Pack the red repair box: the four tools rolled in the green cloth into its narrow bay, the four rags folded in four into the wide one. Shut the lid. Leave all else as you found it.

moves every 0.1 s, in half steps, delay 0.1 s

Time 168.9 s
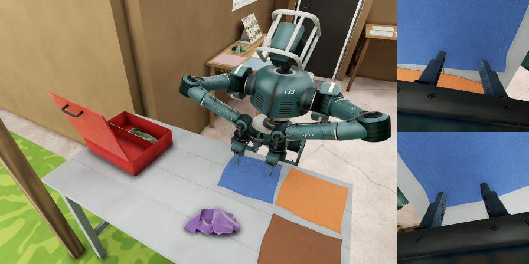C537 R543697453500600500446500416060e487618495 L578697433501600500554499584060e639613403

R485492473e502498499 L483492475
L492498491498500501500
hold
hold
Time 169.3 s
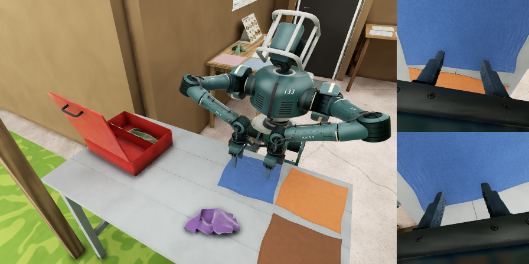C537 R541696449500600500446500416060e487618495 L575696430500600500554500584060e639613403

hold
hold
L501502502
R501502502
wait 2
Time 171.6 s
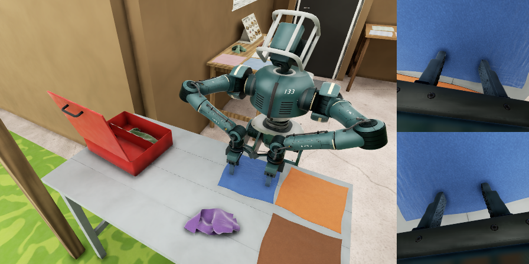C537 R538708449500600500454500411060e486625494 L577708429500600499546501589056e638619401

hold
hold
hold
R500502500500500500497 L500504500500500500497
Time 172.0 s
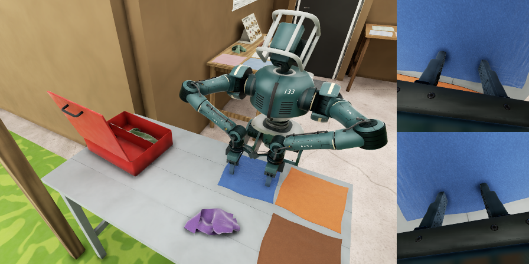C537 R538708449500600500453500411056e486625494 L577708429500600500546500589056e638619401

hold
hold
hold
R500502500500500500497 L500504500500500500497
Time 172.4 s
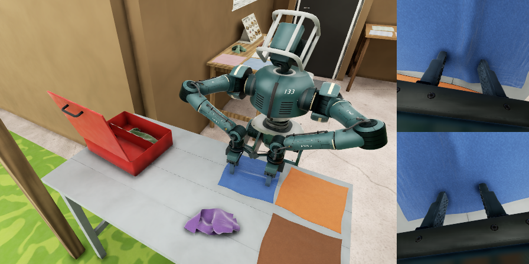C537 R538708449500600500454500411053e486625494 L577708429500600499546501589053e638619401

hold
hold
hold
R500502500500500500497 L500504500500500500496
hold
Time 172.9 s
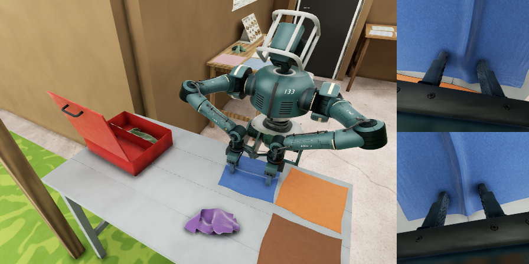C537 R538708449500600500454500411047e486625494 L577708429500600499546501589047e638619401

hold
hold
R500502500500500500496 L500504500501500502497
hold
hold
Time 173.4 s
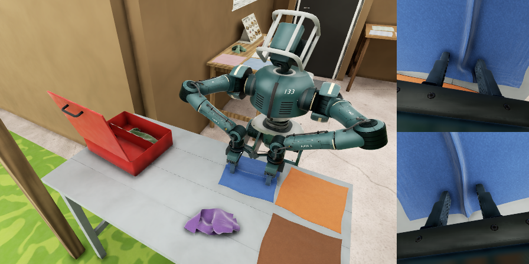C537 R538708449500600500454500411044e486625494 L577708429499600500546500589044e638619401

hold
R500502500500500500497 L500504500502500499497
hold
L500504500500500500500
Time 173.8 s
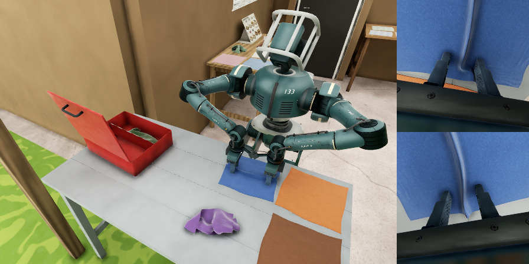C537 R538708449500600500454500411041e486625494 L577708429500600500546500589041e638619401

hold
R499502498500500500497 L500504500500500500497
hold
hold
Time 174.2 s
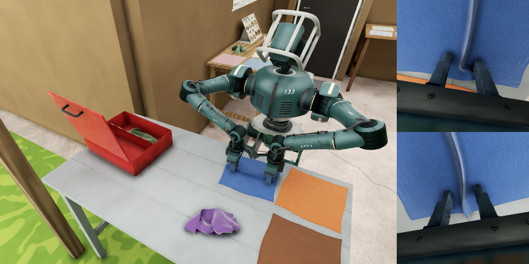C537 R538708449500600500454500411038e486625494 L577708429500600500546500589038e638619401

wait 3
R500502500500500500495 L500504500500500500495
hold
R500502500500500500497 L500504500502500499497
hold
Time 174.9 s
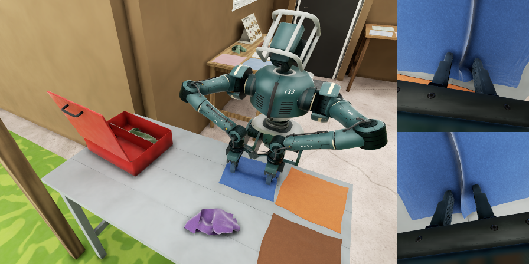C537 R538708449500600500454500411031e486625494 L577708429500600500546500589031e638619401

hold
hold
R500502500500500500495 L501504502500500500495
hold
R500502500500500500497 L501504502500500500497
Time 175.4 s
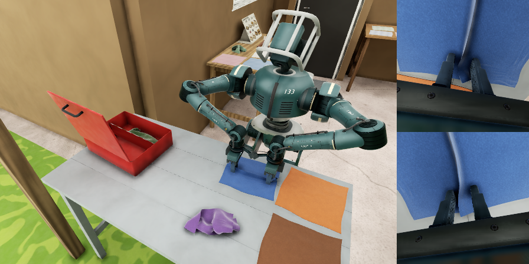C537 R538708449500600500454500411026e486625494 L577708429500600500546500589026e638619401

hold
hold
hold
R500502500500500500495 L500504500500500500495
hold
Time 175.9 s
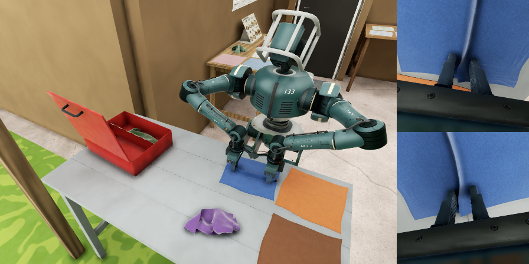C537 R538708449500600500454500411019e486625494 L577708429500600499546501589019e638619401

L502504499502502499497
Le500494500
R500502500500500500495 L500504500500500500495
hold
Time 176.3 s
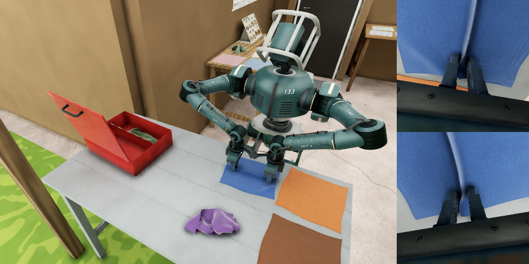C537 R538708449500600500454500411014e486625494 L577708429500600500547500588012e638618402

R500502500500500500496 L501504502500500500497
hold
R500502500500500500497 L500504500500500500497
hold
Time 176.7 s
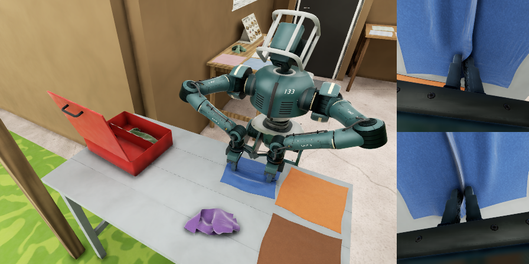C537 R538708449500600500454500411006e486625494 L577708429500600499546501589004e637618402

R500502500500500500497 L502504499502500499497
hold
hold
L500504500500500500504
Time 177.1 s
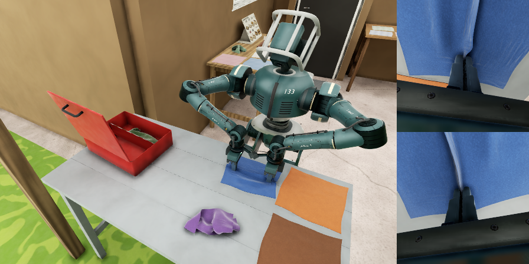C537 R538708449500600500454499411002e486625494 L577708429500600500546500589002e638618402

hold
R500502500502500499504
hold
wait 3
R500480503500502500500 L502482499500502500500
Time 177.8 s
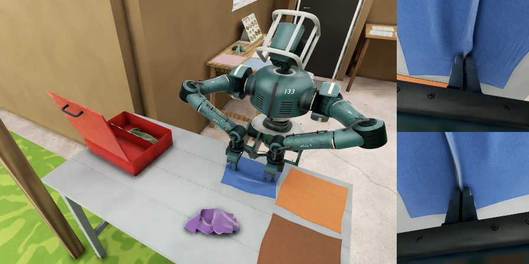C537 R538708449500600500454500411002e486625494 L577708429500600500546500589002e637618402

R501458504500504500500e498470510 L502460499500504500500
R502446506500504500500 L499446498500504500500
R502444506500504500500 L499444498500504500500
R502444506500504500500 L499444498500506500500
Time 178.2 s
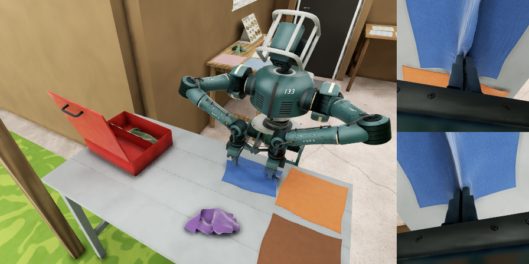C537 R539697450500600500451500413002e485619497 L577698429500600500549500587002e641613402

R502446506500506500500 L499446498500506500500
R502446506 L499446498500504500500e515472508
R502446506501504502500 L499446498500504500500e514472509
R502446506501504502500 L499446498500506500500e511474509
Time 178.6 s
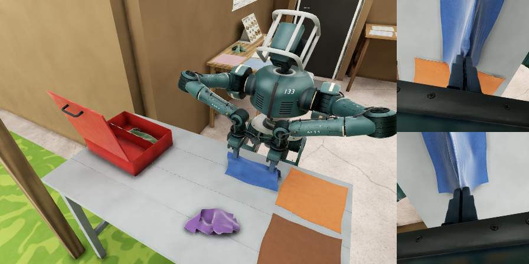C537 R539686451500600500448500414002e485613500 L577686428500600500552500586002e644608404

R502450506500506500500 L499450498
R501470504 L500470500
hold
hold
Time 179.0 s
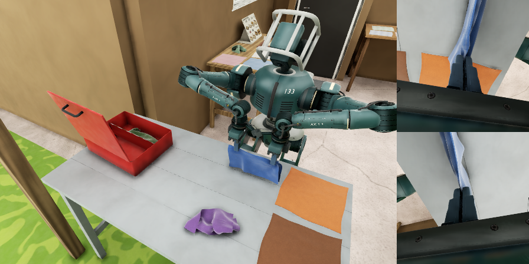C537 R540679452500600500446500416002e485609501 L576679428499600500553500585002e646605405

hold
L500502500500502500500
hold
hold
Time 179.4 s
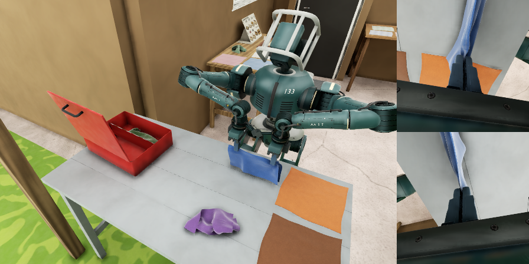C537 R540679452500600500446500416002e485609501 L576679428499600500554500584002e645605405

hold
hold
hold
hold
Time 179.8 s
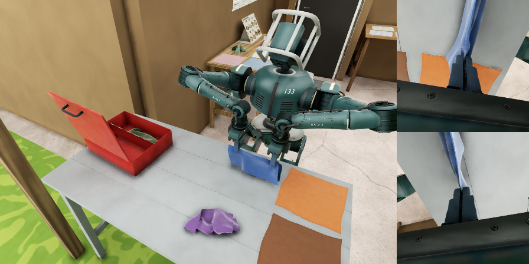C537 R540679452500600500446500416002e485609501 L576679428499600500554500584002e645605405

hold
hold
hold
hold
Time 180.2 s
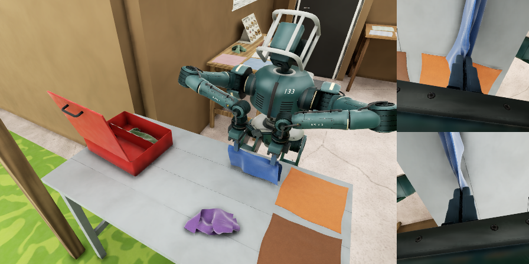C537 R540679452500600500446500416002e485609501 L576679428499600500554500584002e645605405

hold
hold
hold
hold
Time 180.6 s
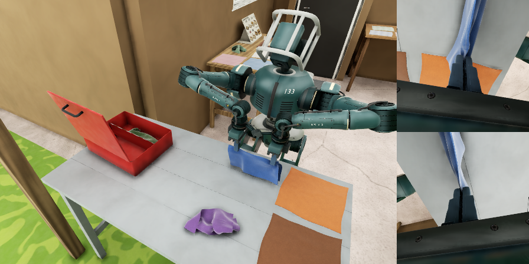C537 R540679452500600500446500416002e485609501 L576679428499600500554500584002e645605405

hold
hold
hold
R485514498506500498490 L488514495505500496490
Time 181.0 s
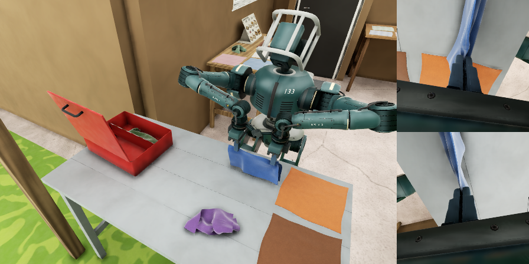C537 R540679452500600500446500416002e485609501 L576679428499600500554500584002e645605405

R468528496510500494500 L475528493509500492500
R461536492512500492500 L468536488512500492500
R465536488512500492500e491522502 L471536485512500492500
R473534481512500492500 L476534479512500492500
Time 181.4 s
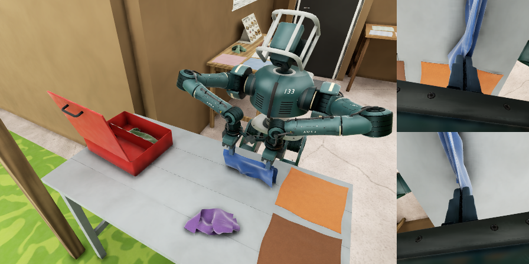C537 R533686450505600508447509416002e483615502 L570686426505600508554491584002e638610404

R476534476513500491500 L479534473512500492500
R478534472515500492500 L480534467513500491500
R481532469515500492500 L480534467513500491500e469528498
R481532469515500492500 L482532468513500491500e467530499
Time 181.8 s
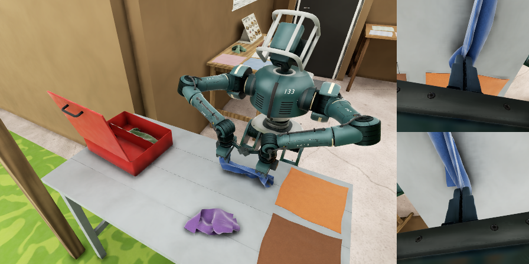C537 R528693444512598518447522418002e485621497 L566693420511598518553479582002e631617403

R481532469513500491500 L482532468513500491500e466532501
R481532469513500491500 L481532469513500491500
R481530469513500491500 L480530467513500491500
R482528470515500492500 L481528469515500490500
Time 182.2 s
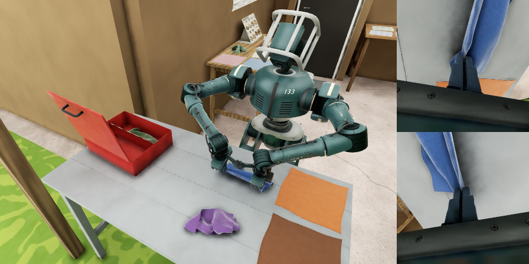C537 R524700437519594528449534421002e489629490 L562700413518594528551467579002e623625403

R482524473515500492500 L483524472515500490500
R482520473516500491500 L485522473513502491500
R483518475513500491510 L485520476513500491510
R490512482509500495507 L490512482508500493507
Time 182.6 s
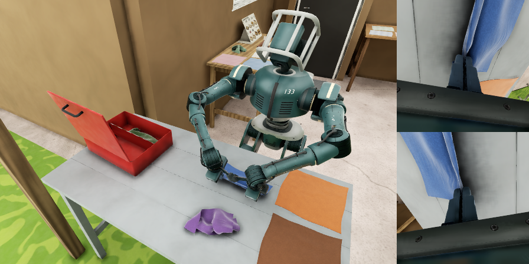C537 R520704432525589539452546425004e496636482 L558705407524589539548454575004e614633406

R496502493502500499514 L495502491503500497514
R497496497 L497494497
R496492495498500501507 L497492497498500501507
R494482490494500505500 L494482490493500504500
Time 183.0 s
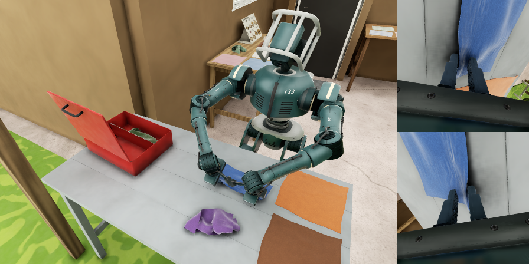C537 R519704431525588539452547426022e498637481 L557704406525588540548453574021e612634407

R492470485488500508504 L491470484487500509505
R494464484485506510500e488462511 L494462484484500512500e520456493
R500468484486514512505 L500464484484500512504
R512476489489528515500 L514468488485500508500
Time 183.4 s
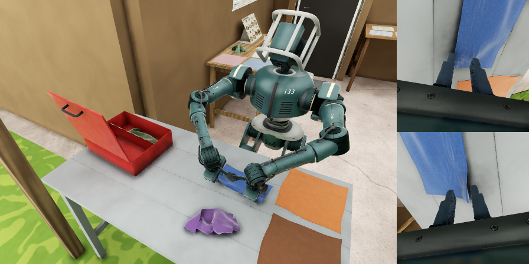C537 R518697427520593530446536424031e495630483 L556697403519594530551465579030e616626405

R524488495493542514504 L527474495488500508505
R531492499496550514500 L536478498490500506500
R533496501498552513504e492478512 L537482500490500506504
R533496501496552511500e495472510 L538482501491500505500
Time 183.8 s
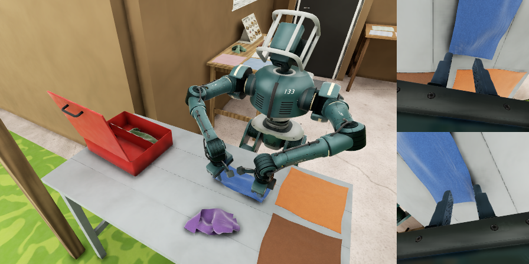C537 R524695427518596519420526446039e493625486 L563692402514597521552475581039e627620403

R531496502496550511504 L538482501491500505504
R531496502498550513500 L537484500491500505500
R531496502499550511505 L537482500491500505504
R533496501498550513500 L537482500490500506500
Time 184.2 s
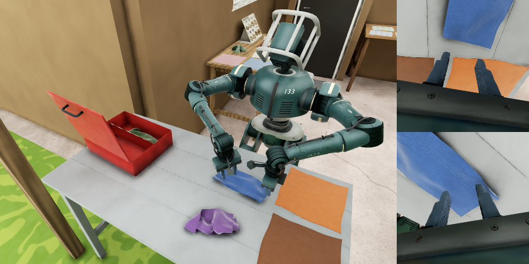C537 R531694427515598511404517479048e493620487 L571689402510598515553483583047e638616402

R531496502496550511504 L537482500490500506505
R531496502496552511500e514468495 L537482500491500505500
R530496503498552513504 L537482500491500505504
R531496505498552513500 L538482501491500505500e550482509
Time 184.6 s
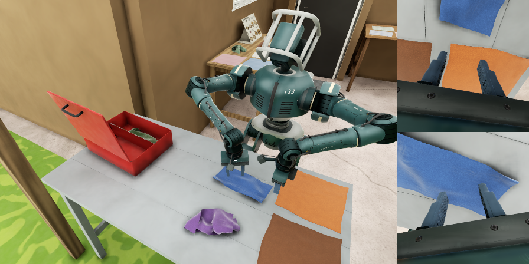C537 R537694427509600504402508516056e496614486 L579685402505600507554491584056e649613403

R530496503498550513504 L538482501491500505504
R530494503496550511500 L537480500491500505500
R528496502498546510500 L534482499492500507500
R518498503498530507500 L521490500495500504500
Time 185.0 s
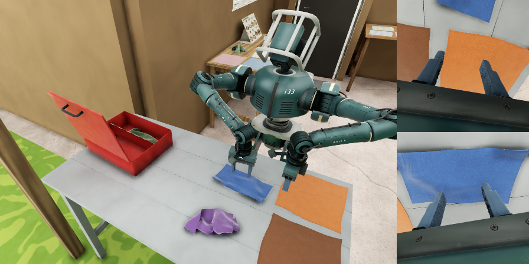C537 R544693428501600500413501549060e502609483 L587681402500600501554499584060e660611405

R506498500500512503500
hold
L500500500
R500504500
